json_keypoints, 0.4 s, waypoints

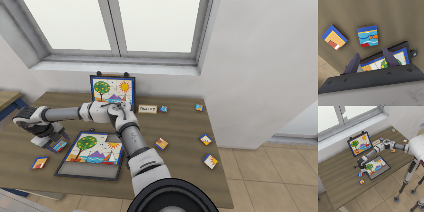R 408 588 47, -1 0 -100, 100 -6 -1, 66. Base. Camera 248 21 634, 68 18 -71, 26 -97 0
{"arm": {"points": [409.0, 587.8, 167.1, 365.1, 590.2, 47.4, 450.9, 585.3, 46.8]}, "base": [0.0, 0.0, 0.000]}

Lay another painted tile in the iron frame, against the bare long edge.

{"arm": {"points": [413.3, 629.3, 158.8, 370.6, 635.9, 38.8, 455.6, 623.7, 38.7]}, "base": [-0.1, 0.2, 0.000]}
